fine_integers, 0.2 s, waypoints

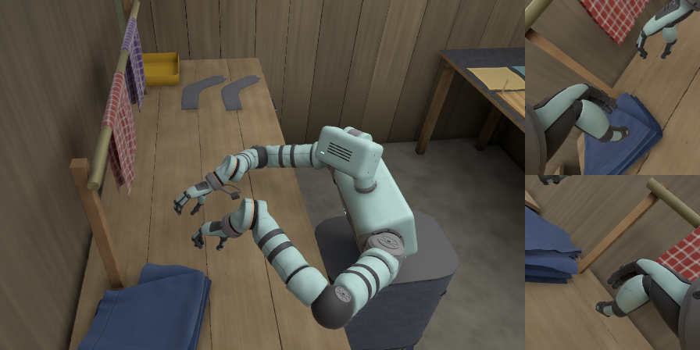R 676 -55 940, 45 19 -87, 82 30 49, 36, tips 13 15 105, 18 64 105, 4 64 105. L 605 131 992, 12 -5 -99, -95 29 -13, 36, tips 13 -15 104, 18 -64 105, 3 -64 105. Base. Camera 592 873 1893, -13 -74 -66, -99 14 4
67618,-5507,93990,16036,22975,6172,3607,1264,1489,10450,1767,6352,10507,352,6359,10543,60548,13138,99170,-18226,24638,-1685,3609,1291,-1520,10407,1753,-6355,10498,312,-6424,10502,0,0,0

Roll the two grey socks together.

69522,-5472,92602,14948,23232,7334,3627,1250,1504,10449,1770,6347,10510,368,6426,10557,60545,13136,99163,-18228,24638,-1683,3641,1274,-1520,10402,1744,-6339,10483,311,-6407,10497,8,7,-1
